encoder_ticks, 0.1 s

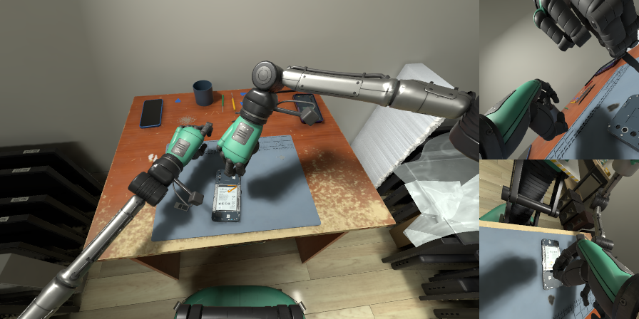R joints 93 28 -95 89 118 -75 -92, 429 -4 845, 11 4 -99, -82 56 -7, 0, tips 13 38 124, 21 48 122, 4 54 123, -9 33 67, -19 34 62. L joints 6 29 -24 111 -5 -9 22, 549 95 824, 73 -26 -63, -52 38 -76, 10, tips 17 -29 107, 18 -65 108, 6 -43 74, -10 -40 66, -21 -40 60. Torso joints 216. Base. Head 0 44. Camera 149 0 1257, 60 0 -80, 0 -100 0
3101,2362,964,3062,3389,1191,998,0,13,38,124,21,48,122,4,54,123,-9,33,67,-19,34,62,2114,2382,1779,3312,1993,1951,2296,10,17,-29,107,18,-65,108,6,-43,74,-10,-40,66,-21,-40,60,216,0,0,2048,2050,2548

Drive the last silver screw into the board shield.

3101,2364,964,3065,3388,1194,1005,0,11,46,122,20,47,122,5,49,120,-9,33,67,-18,34,63,2114,2382,1779,3312,1994,1951,2296,10,17,-28,107,18,-65,108,6,-43,74,-10,-40,65,-21,-40,60,216,0,0,2048,2050,2547
